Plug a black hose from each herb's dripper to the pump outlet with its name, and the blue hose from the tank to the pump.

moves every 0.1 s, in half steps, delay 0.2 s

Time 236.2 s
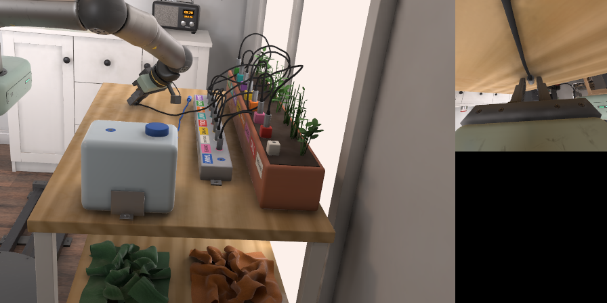C522 R438619624440570538446500416022e436540528

hold
R500500500500500500477
hold
R500500500
hold
R500496500
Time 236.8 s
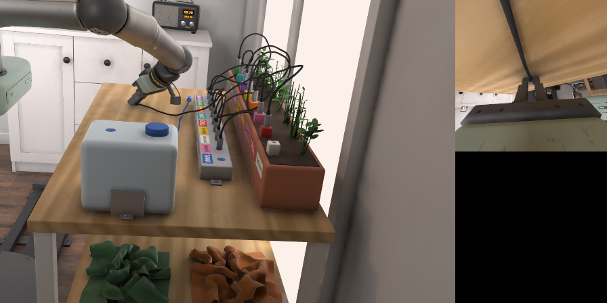C522 R438619624440570539445500416012e436540527

R504482498
R509462491500500498500e493478489
R520442476497500494500e486462477
R528428457495498490500e479444472
R535436432492498485500e470436463
R542454413490496479500e461434456
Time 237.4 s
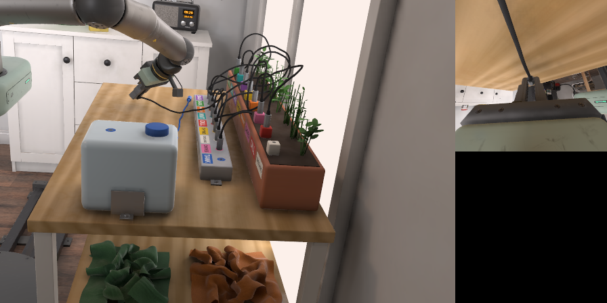C522 R441610620443573538445500416012e433532523

R542466401489496475500e457438456
R542470399489496475500e453440456
R542470399487496475500e454446460
R542470399487496475500e452450463
R542472399487496475500e450454465
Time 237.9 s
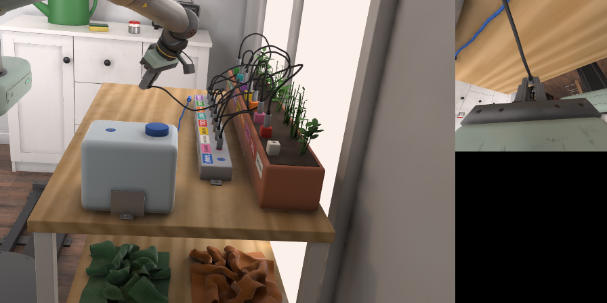C522 R452598595459586529448504414012e421515511

R542472399487496475500e450458467
R540472402487494475500e449460469
R540472400487494475500e449464471
R540472400487496473500e449468473
R542472399487496473500e449470475
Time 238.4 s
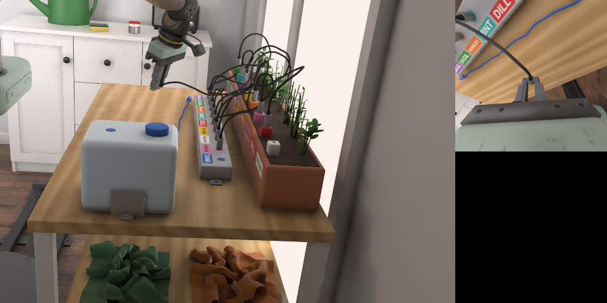C522 R463590567480596517454505412012e407504502

R540472400489496475500e451476477
R540472402489496475500e451480477
R540472400487496475500e454484478
R538474400487496475500e456486480
R540474402487496473500e458490478
